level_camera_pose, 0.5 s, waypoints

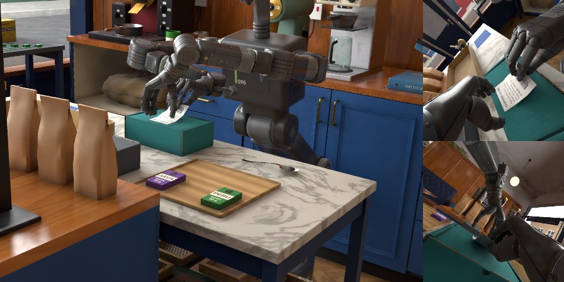R -84 489 1898, -46 62 -64, -37 -79 -49, 0, tips 15 41 123, 21 52 125, 5 53 123, -12 52 121, -28 51 110. L -127 488 1813, 3 99 -11, 79 -9 -61, 60, tips 15 -9 124, 21 -84 125, 4 -84 125, -13 -85 121, -28 -87 109. Base. Camera 603, 1 30 95, 100 -5 0
R479622725454562436463421451000t500500500i500500500m500500500r500500500l500500500 L468622703503599489579491439060t500500500i500500500m500500500r500500500l500500500 B500500500

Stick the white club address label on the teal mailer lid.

Rt501506498i499495498m500497498 L469627704503599489579491439061t499500500m500501500
